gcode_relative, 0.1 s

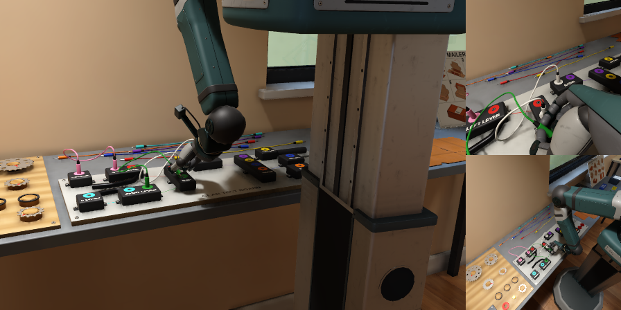R 186 -341 49, 66 -31 -68, -56 -81 -17, 0, tips 17 34 107, 19 56 109, 7 43 74. Base. Camera 347 693 426, -27 -91 -31, -96 28 2

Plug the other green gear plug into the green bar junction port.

M100 (thumb) 0.9 7.6 -5.0
M100 (index) 2.0 -5.6 -5.2
M100 (middle) 0.0 0.0 -1.0
